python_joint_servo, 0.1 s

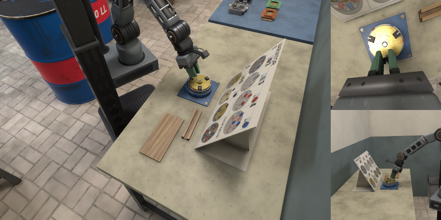R joints 75 7 120 8 28 165, 186 -425 94, 17 -39 -90, -92 -40 0, 15. Torso joints 346. Base. Camera -248 -947 706, 28 54 -79, 85 -53 -5
arm.servo_j([1.311, 0.119, 2.096, 0.141, 0.494, 2.877])
arm.gripper.move(0.015)
torso.move(0.346)
base.move(0.000, 0.000, 0.000)

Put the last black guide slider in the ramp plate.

arm.servo_j([1.311, 0.136, 2.109, 0.150, 0.465, 2.868])
arm.gripper.move(0.000)
